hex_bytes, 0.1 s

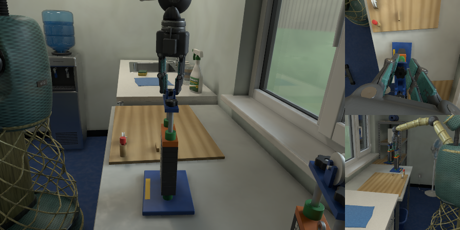R 3 178 712, 0 100 0, 98 0 -19, 27. Base. Camera 494, 1 35 94, 100 -4 0

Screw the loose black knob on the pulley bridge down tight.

7FB82680080B806AD2A9E800800800
